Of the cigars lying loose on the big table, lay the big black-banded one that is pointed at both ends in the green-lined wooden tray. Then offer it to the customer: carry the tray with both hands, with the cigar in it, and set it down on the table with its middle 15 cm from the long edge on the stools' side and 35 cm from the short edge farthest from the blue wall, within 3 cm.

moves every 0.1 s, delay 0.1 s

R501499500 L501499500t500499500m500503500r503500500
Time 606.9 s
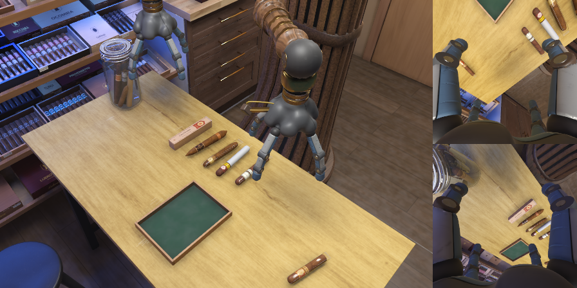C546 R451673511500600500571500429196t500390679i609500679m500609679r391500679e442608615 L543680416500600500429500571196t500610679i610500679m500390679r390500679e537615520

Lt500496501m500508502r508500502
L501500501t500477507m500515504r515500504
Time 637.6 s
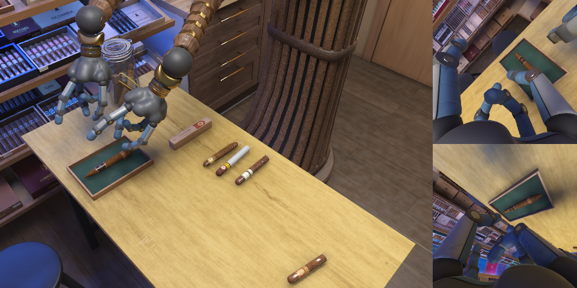C546 R399696472489591459577482439025t500475679i474500613m500520679r391500679e432629602 L429696443439573469439482577025t500519679i610500679m500475679r526500613e511616558

hold
hold
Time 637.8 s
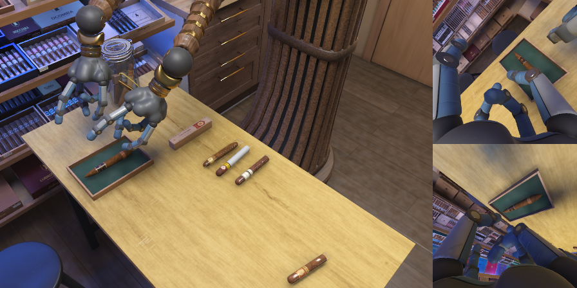C546 R400696472489591459577482439025t500475679i474500613m500520679r391500679e432629602 L429696443439573469439482577025t500519679i610500679m500475679r526500613e511616558

hold
hold
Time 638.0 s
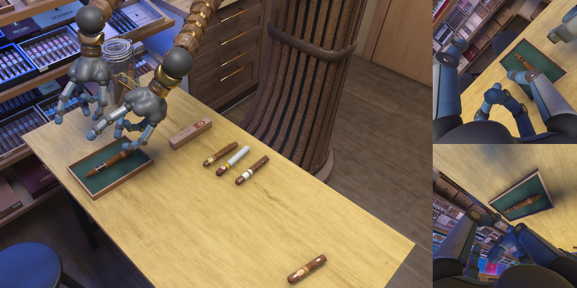C546 R400696472489591459577482439025t500475679i474500613m500520679r391500679e432629602 L429696443439573469439482577025t500519679i610500679m500475679r526500613e511616558

hold
hold
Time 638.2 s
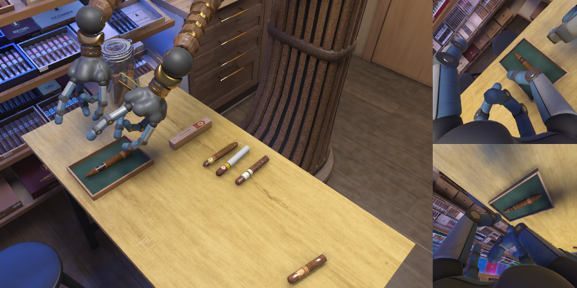C546 R400696472489591459577482439025t500475679i474500613m500520679r391500679e432629602 L429696443439573469439482577025t500519679i610500679m500475679r526500613e511616558

done
